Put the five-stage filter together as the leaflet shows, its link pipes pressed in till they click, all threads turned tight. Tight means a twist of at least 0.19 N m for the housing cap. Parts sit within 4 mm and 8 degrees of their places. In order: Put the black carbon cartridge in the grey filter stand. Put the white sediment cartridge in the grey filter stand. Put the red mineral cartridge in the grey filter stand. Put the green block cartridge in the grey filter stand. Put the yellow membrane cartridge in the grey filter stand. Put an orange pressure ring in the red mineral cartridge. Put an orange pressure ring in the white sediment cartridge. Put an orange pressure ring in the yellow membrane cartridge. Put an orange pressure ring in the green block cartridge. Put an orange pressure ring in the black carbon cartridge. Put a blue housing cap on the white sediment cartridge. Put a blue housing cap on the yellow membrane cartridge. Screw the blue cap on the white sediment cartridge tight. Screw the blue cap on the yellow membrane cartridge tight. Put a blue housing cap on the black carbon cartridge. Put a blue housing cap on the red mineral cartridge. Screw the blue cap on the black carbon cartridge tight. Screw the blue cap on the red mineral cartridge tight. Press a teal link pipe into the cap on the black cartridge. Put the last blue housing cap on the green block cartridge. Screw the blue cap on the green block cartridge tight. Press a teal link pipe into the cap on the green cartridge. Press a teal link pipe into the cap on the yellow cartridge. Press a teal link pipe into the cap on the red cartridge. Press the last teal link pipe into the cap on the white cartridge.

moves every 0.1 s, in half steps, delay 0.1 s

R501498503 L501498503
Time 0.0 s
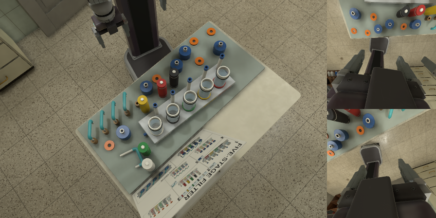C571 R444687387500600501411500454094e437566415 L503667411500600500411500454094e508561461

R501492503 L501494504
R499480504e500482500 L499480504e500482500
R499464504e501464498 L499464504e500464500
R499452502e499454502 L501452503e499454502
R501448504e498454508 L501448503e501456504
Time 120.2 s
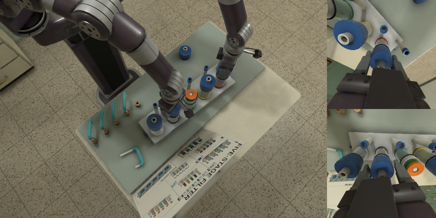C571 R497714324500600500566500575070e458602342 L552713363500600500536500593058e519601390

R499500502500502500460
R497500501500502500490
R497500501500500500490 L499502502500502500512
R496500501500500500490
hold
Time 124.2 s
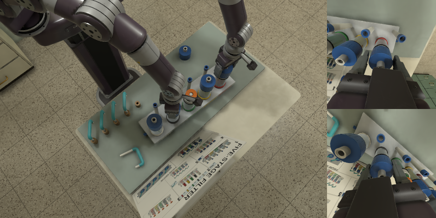C571 R498715324499600501513500599058e458603342 L552713364500600500582500557070e519601391

L496496501500500500460
L496496501501502498460
L496498501501502498460
L497498501500500500490
L497498501500500500490
L497498501501500498490
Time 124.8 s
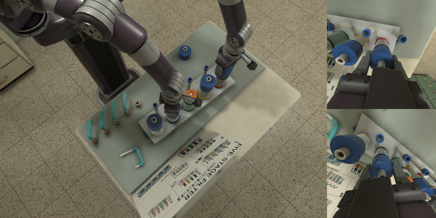C571 R498715324499600500514500599058e458603342 L552713363500600500582500557059e519601391

hold
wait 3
R497500501499498497512 L497498501500528500500
R497500501499494497500 L497498501500560500500
R497500501499470497500 L497498501500584500500
R498498499498442499500 L497498501500598500500
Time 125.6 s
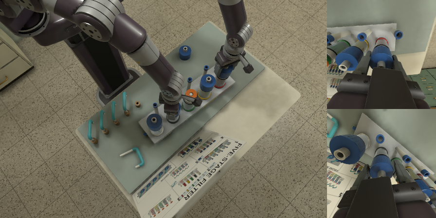C571 R498715324500600500505500600070e458603342 L552713363500600500598500522059e519601391

R498498499498418499500 L497498501500604500500
R498498499500402500500 L497498501500606500500
R497498501500396500500 L497498501500604500500
R497498501500396500500 L497498501500604500500
R497498501500394500500 L497498501500606500500
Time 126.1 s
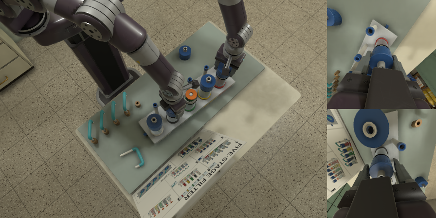C571 R498715324500600500425500566070e458603342 L552714363500600500572500430059e519601391

R498498499500396500500 L497498501500604500500
R498498499500396500500 L497498501500604500500
R496498501500396500500 L496498501500604500500
R496498501498394499500 L496500501500606500500
R497496501498394499500 L495500503500606500500
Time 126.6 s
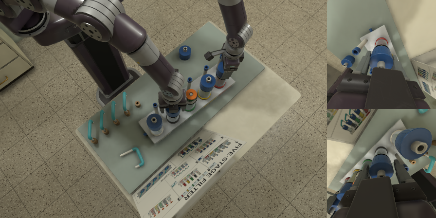C571 R498715324500600500404500473070e458603342 L553714363500600500481500402059e519601390

R497498501499394502500 L495500503500606500500
R496498501499396502500 L497500503500604500500
R496498501500396500500 L497500503500606500500
R497498501500396500500 L497500503500604500500
R497498501500394500500 L497500503500604500500
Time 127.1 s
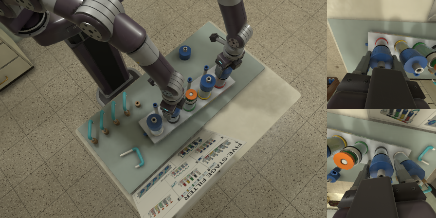C571 R498715324500600500470500405070e458603342 L552714363500600500407500463059e519602391

R497498501498394499500 L497500503500604500500
R497498501498396499500 L497500503500604500500
R499498502499396502500 L497500503500606500500
R497498501499396502500 L497500503500606500500
R497498501498394499500 L497500503500606500500
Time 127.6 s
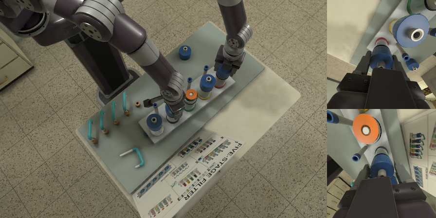C571 R498715324499600500565500424070e458603342 L552714363500600500419500559059e519602390

R497498501498396499500 L497500503500604500500
R497498501500396500500 L497500503500606500500
R498498499500394500500 L499500504500606500500
R498498499500394500500 L499500504500602500500
R497498501498396499500 L499500504500588500500
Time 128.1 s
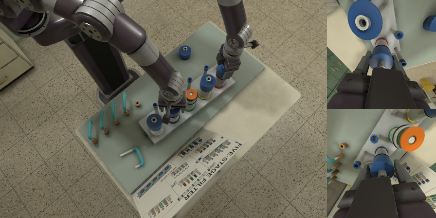C571 R498715324500600500599500512070e458603342 L552714363500600500503500600059e519602390

R497498501498398499500 L499500504500572500500
R499498502500412500500 L499500504500540500500
R499498502500428500500
R497498501500460500500
R497498501500488500500 L499500502500500500500
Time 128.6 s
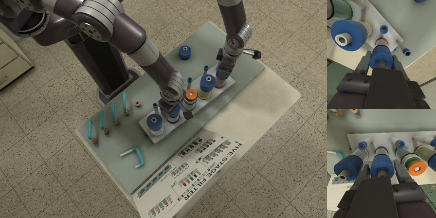C571 R498715324500600500566500575070e458603342 L552714363500600500537500593059e519602391

hold
R499498502500500500460 L499500502500500500511
R497498501500500500460
R497498501500500500460
R497498501500500500490 L497496501
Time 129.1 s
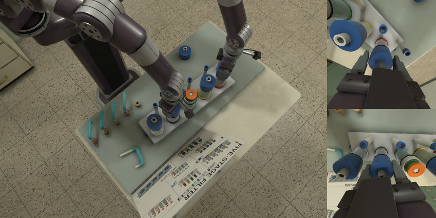C571 R498715324500600500566500575059e458603342 L553715364500600500537500593070e519602391

R497498501500500500490 L496496501501494498500
R497498501500500500490 L496496501501470498500
R497498501500506500500 L497498501500442500500
R498498499500530500500 L497498501500418500500
R498498499500556500500 L497498501500402500500
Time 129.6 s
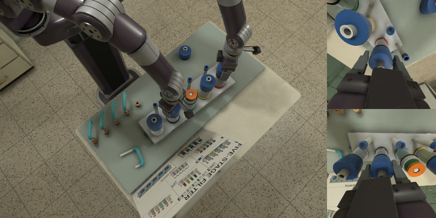C571 R498715324500600500573500569059e458603342 L552715364500600500498500600070e519602391

R498498499500582500500 L498498499500396500500
R498498499501598498500 L498498499500396500500
R496498499501602498500 L496498499500396500500
R496498499501604498500 L496498501500396500500
R496498499501604498500 L496496501501396498500
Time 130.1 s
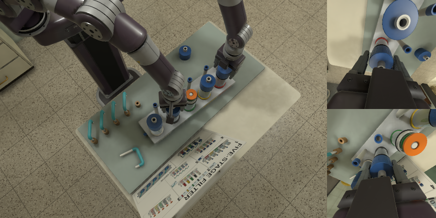C571 R498715324500600500599500487059e458603342 L553715364500600500415500553070e519602391

R496498499501606498500 L496496501501396498500
R496498499501606498500 L496496499500396500500
R496498501501606498500 L496498499500394500500
R494498500501604498500 L496498501500394500500
R494500500501606498500 L496498501500394500500
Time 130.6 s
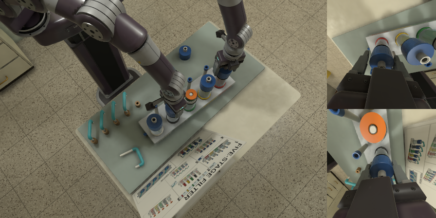C571 R498716324499600500543500410059e458603342 L552715363500600500409500458070e518602390

R494500500501604498500 L497496501500396500500
R494500500501606498500 L496496501500396500500
R494500500500604500500 L496498501500396500500
R493500502500604500500 L496498501501394498500
R493500502501604498500 L498498499501396498500
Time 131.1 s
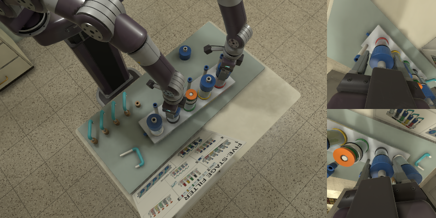C571 R498716323500600500447500415059e458604342 L552715364500600500487500401070e518602390

R493500502501604498500 L498496499498396499500
R493500502503604499500 L497496501498396499500
R495500503503606499500 L495496503500396500500
R495500503501606498500 L496498501500394500500
R495500503501604498500 L496498499501396498500
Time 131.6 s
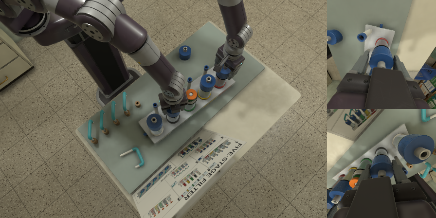C571 R498716323499600499400499498059e458604342 L552714363500600500575500434070e519602391

R495500503501606496500 L497498501501394498500
R495500503501604496500 L497498501500396500500
R497500503501604496500 L497496501500396500500
R497500503501606496500 L496496501501398498500
R497500503499606496500 L496498501499410497500
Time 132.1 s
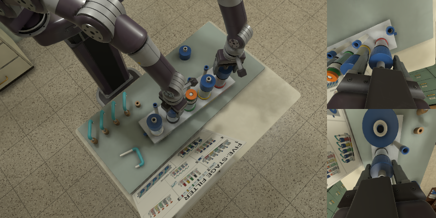C571 R498716323499600500444499583059e458604342 L552714363500600500596500527070e519602390

R497500503499602497500 L497498501498430499460
R497500501499590497500 L497496501500460500460
R497500501499570497500 L497498501500488500460
R497500501499540497500 L497498501500500500490
L497498501501500498490
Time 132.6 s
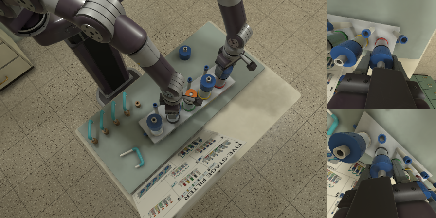C571 R498716324499600501513499599059e458604342 L552715363500600500582500558059e519602391

L497498501500500500490
hold
hold
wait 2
R497500501499500497511 L497498501500530500500
R497500501498496499500 L497498501500560500500
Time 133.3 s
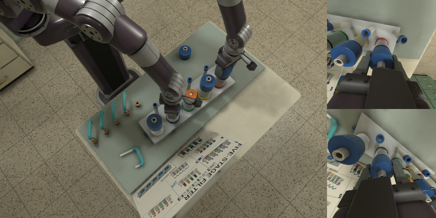C571 R498716324500600501514499599068e458604342 L552715363500600500586500550059e519602391

R497500501498472499500 L497498501500584500500
R498496499499442497500 L497498501500598500500
R496498501498416499500 L497498501500604500500
R497498501500402500500 L497498501500604500500
R497498501500396500500 L497498501500604500500
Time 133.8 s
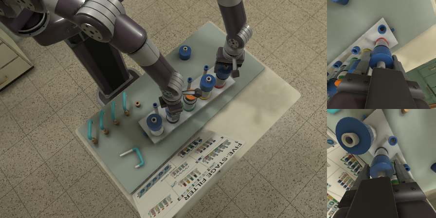C571 R498716324500600500456500590070e458604342 L552715363500600500593500463059e519602391

R498498499500396500500 L497498501500604500500
R497498501500396500500 L497498501500604500500
R496498501500394500500 L496498501500606500500
R496498501498394499500 L496498501500606500500
R498498499498396499500 L495498503500604500500
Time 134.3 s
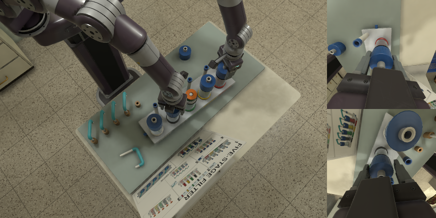C571 R498716324500600500401500512070e458604342 L553715363500600500520500402059e519602391

R497498501500394500500 L495498503500606500500
R496498501499394502500 L495498503500606500500
R496496501499394502500 L495498503500606500500
R497496501500394500500 L497498503500604500500
R497498501500396500500 L497498503500604500500
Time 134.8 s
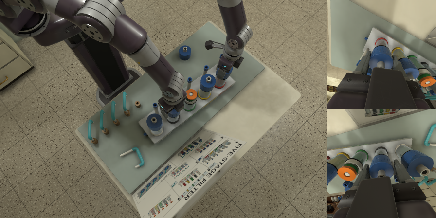C571 R498716324500600500437500423070e458604342 L553715363500600500429500430059e519603390

R496498501498398499500 L497498503500606500500
R497498501498410499500 L497498503500604500500
R497498501500430500460 L497498503500604500500
R497498501499460502460 L497498503500606500500
R497498501500486500460 L497498503500604500500
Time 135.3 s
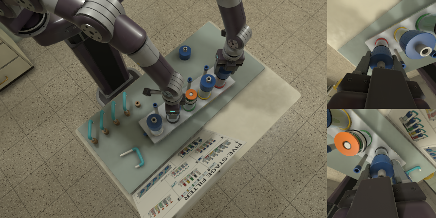C571 R498716324500600500504500400059e458604342 L552715363500600500402500522059e519603390

R497498501500498500490 L497498503500604500500
R497498501500500500490 L497498503500604500500
R497498501500500500490 L499498504502604501500
L499498504502604501500
L499498504500606500500
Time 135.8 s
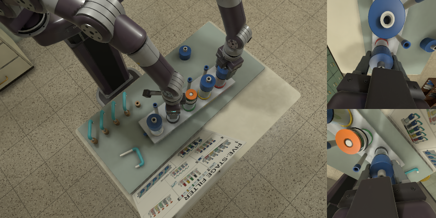C571 R498716324500600500505500400059e458604342 L552715363500600500465501594059e519603390

L499500504500604500500
L499498504502588501500
L499498502500570500500
L499498502500540500500
hold
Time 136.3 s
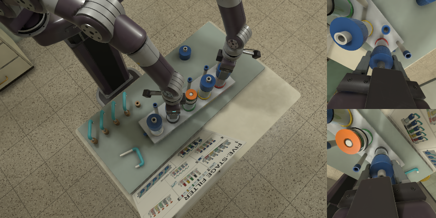C571 R498716324500600500505500400059e458604342 L552715363500600500536500593059e519603391

L499498502500502500500
hold
hold
R497498501500528500500 L499498502500498500511
R497498501500558500500 L499498502500494500500
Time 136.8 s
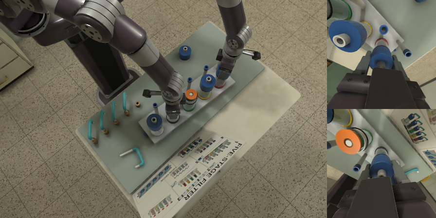C571 R498716324500600500497500400059e458604342 L552715363500600499537500593069e519603391

R497498501500578500500 L497498501500470500500
R497498501500590500500 L497498501501442498500
R497498501501596498500 L497498501501418498500
R497498501501598498500 L496496499500402500500
R497498501501598498500 L496496499500394500500
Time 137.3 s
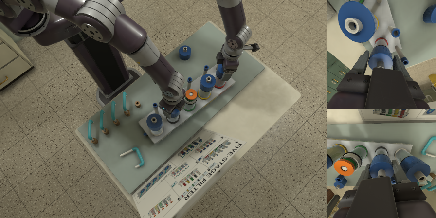C571 R498716324500600500423499436059e458604342 L552716364500600500479500598070e519603391

R497498501501596498500 L497498501500396500500
R496498501501598498500 L497498501500396500500
R496498499501598498500 L497498501500394500500
R496498499501598498500 L496496501500394500500
R496498501501596498500 L496496501500394500500
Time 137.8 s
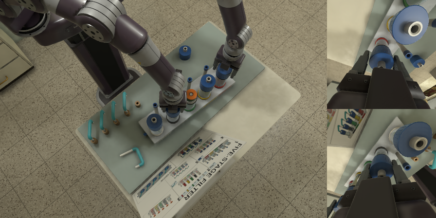C571 R498717324499600500403499522059e458604342 L553716364500600500406500535070e519603391

R496498501501584498500 L496496499500396500500
R496498501501566498500 L496498499500396500500
R496498501499542497500 L496498501500394500500
R496498501499522497500 L496498501500394500500
L496496501500396500500
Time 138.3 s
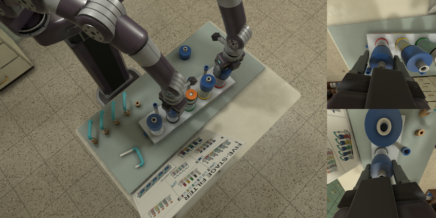C571 R498717324499600500426499568059e458605342 L553716363500600500420500440070e519603391

L496496501500398500500
L497496501500410500500
L497498501500428500500
L496498501501460498500
hold
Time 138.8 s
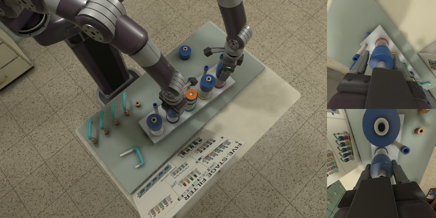C571 R498717324499600500427499568059e458605342 L553716363500600500480500402070e519603390

L496496501500498500500
L497496501500500500460
L497498501500500500460
L496498501500502500460
L495498503500502500490
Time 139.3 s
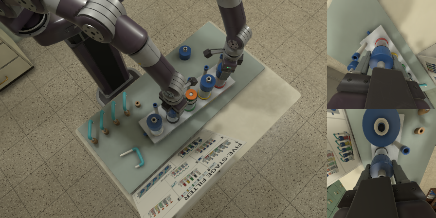C571 R498717324499600500427499568059e458605342 L553716363500600500481500402059e519603390

L495498503500500500490
L495498503500500500490
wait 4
R494498500499504497500
R494498500499506497500
R496498501500500500500 L496496501
hold
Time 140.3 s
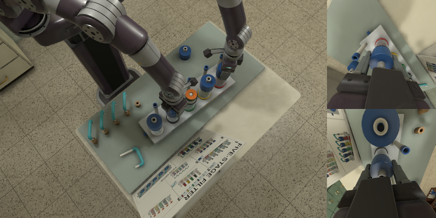C571 R498717324499600500428499569059e458605342 L553716363500600500481500402059e519603390

hold
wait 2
R496498501500498500513 L496498501500526500500
L496498501500556500500
L496498501500578500500
R497494501 L496498501500590500500
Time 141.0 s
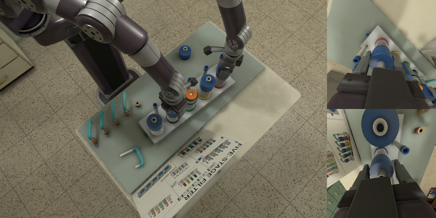C571 R498717324499600500428499569072e458605342 L553716363500600500455500411059e519603390

R497478501 L496498501500598500500
R497462501 L496498501500598500500
R496444499 L496498501500598500500
R494434498500498500500 L497498501500598500500
R487438494500488500500 L497498503500598500500
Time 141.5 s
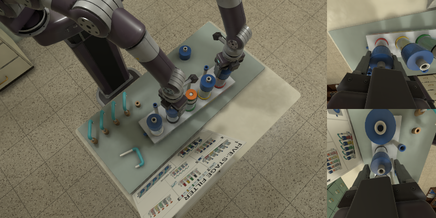C571 R498708324499600500427500569072e456595343 L552716363500600500402500482059e519603390

R478452489500472500500 L497498501500598500500
R465466477500450500500 L497498501500598500500
R450476465499428502464 L497498501500596500500
R440490458499414502500 L497498501500584500500
R437500455499408502500 L497498501500566500500
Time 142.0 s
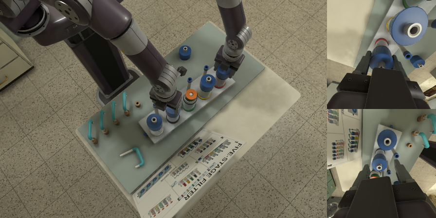C571 R489698318500600500405500530050e450585339 L552716363500600499425501566059e519603390

R435506452499406502500 L497496501500542500500
R433510454499406502500 L497496501500520500500
R433512454500406500500 L497496501500508500500
R432514456499404502500
R435516454497404501500
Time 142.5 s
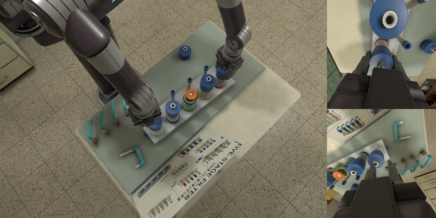C571 R472700305500600501416501445036e441584329 L552716363500600499445501583059e519603390

R433522452497404501500
R431530451499404502500
R433540452499406502500
R435556454497410501500
R438572457498416499500
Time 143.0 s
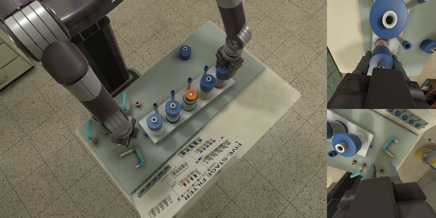C571 R454709292500600501491501400036e432592317 L552716363500600499445501583059e519603390

R448588465498430499500
R460600473497446501500
R476598482496466501500
R486590491496480499500
R492566498
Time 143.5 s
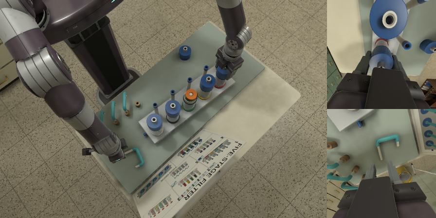C571 R444734284500600501541501409036e428616310 L552716363500600500445501583059e519603390

R497540501498498499500
R499518502
hold
R500500500
hold
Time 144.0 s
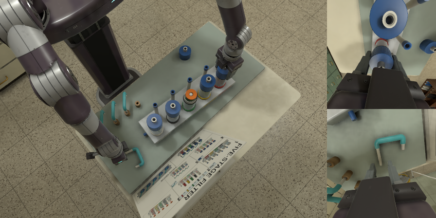C571 R444742284500600500543500410036e428622310 L552716363500600499445501583059e519603390

hold
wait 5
L497494503
hold
hold
hold
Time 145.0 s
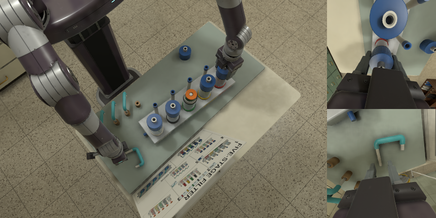C571 R444742284500600500543500410036e428622310 L552716363500600499445501583059e519603391

R500506508500502500500 L497494501500504500513
R500514513
R500524508
R499532504 L497496503500500500500
R499530502 L497480501
